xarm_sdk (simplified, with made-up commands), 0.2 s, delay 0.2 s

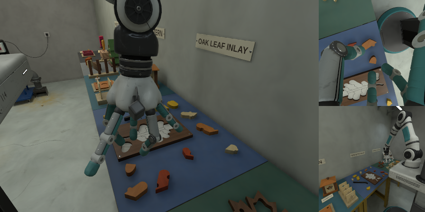R 394 -175 193, -13 -7 -99, -35 94 -2, 44, tips 0 -34 147, 111 -36 131, 16 23 146, -16 23 146, -111 -36 131. Base. Camera 330 -461 439, 35 80 -48, 92 -40 -1
arm.set_servo_cartesian([394.0, -174.8, 193.1, -178.7, -8.2, -159.5])
arm.set_gripper_position(236)
arm.move_thumb(0.0, -33.8, 146.6)
arm.move_index(110.5, -35.7, 131.4)
arm.move_middle(16.2, 22.8, 146.3)
arm.move_ring(-16.3, 22.8, 146.3)
arm.move_little(-110.5, -35.7, 131.4)
base.move(0.0, 0.0, 0.0)

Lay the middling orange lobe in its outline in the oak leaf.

arm.set_servo_cartesian([403.1, -160.0, 177.2, -179.8, -1.0, -170.2])
arm.set_gripper_position(215)
arm.move_thumb(0.0, -27.7, 145.8)
arm.move_index(112.8, -36.4, 129.1)
arm.move_middle(14.9, 20.7, 145.7)
arm.move_ring(-15.0, 20.7, 145.7)
arm.move_little(-112.8, -36.4, 129.1)
base.move(0.0, 0.1, 0.0)
